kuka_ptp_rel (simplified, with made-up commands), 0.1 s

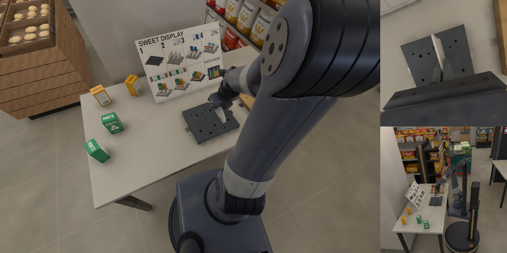R joints 12 18 114 14 33 -38, 431 -47 945, 29 7 -95, 26 -96 1, 3. Torso joints 494. Base. Head -9 58. Camera 8 142 1505, 52 -8 -85, -16 -99 0

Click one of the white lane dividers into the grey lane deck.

PTP_REL {A1 -4.49, A2 -0.17, A3 1.49, A4 -1.96, A5 -1.93, A6 5.85}
GRIP(0.4)
